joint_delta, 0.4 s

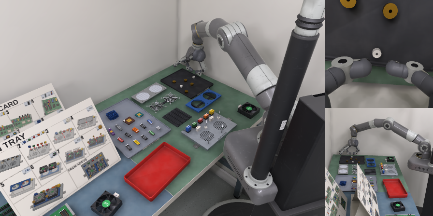R joints -10 59 -16 56 -3 73 -61, 807 37 42, 9 3 -100, 81 58 9, 18, tips 0 -22 158, 30 124 157, 0 20 160, -30 124 157. Torso joints 737. Base. Camera -482 576 885, 75 -19 -63, -27 -96 -3

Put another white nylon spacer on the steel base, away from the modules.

R502519506505510470509492t500504500i500499501m500496500r500500500
